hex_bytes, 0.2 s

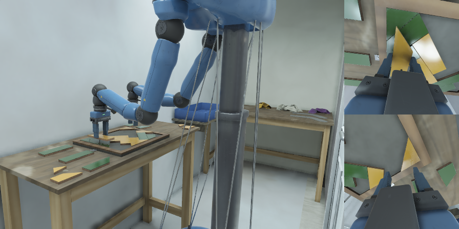R -241 340 1525, 0 100 -1, -58 0 82, 62. L -361 340 1239, 0 100 -1, 57 1 82, 49. Base. Camera 388, 0 18 98, 100 -2 0

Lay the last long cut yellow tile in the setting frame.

61992081C80380471A56195EA128147F280B3C694A800800800
